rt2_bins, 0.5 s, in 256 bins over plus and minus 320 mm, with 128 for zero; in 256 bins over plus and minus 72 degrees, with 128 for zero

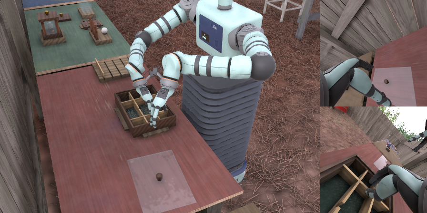R 467 94 76, -4 8 -100, 6 99 8, 15, tips 13 26 103, 17 53 105, 4 53 104. L 535 326 232, 0 0 -100, -81 -58 0, 81, tips 13 10 103, 18 -89 104, 3 -90 105. Base. Camera 912 1065 922, -36 -70 -61, -89 46 0

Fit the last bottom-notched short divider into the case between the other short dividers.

0 134 79 138 127 127 91 188 128 128 128 128 128 128 128 128 128 128 128 128 128 128 128 0 128 128 128 128 128 128 128 128 128 128 128 128
